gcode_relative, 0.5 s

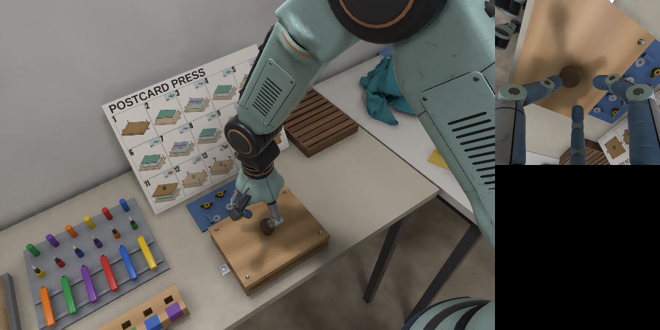R 422 161 890, 1 -2 -100, 99 10 1, 47, tips 0 -31 147, 27 16 147, -28 17 147. Base. Camera 0 334 1559, 63 -22 -75, -42 -90 -8

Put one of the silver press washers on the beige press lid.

G91 G1 X104.0 Y2.3 Z-0.5 A0.6 B0.4 C2.6 S47.5
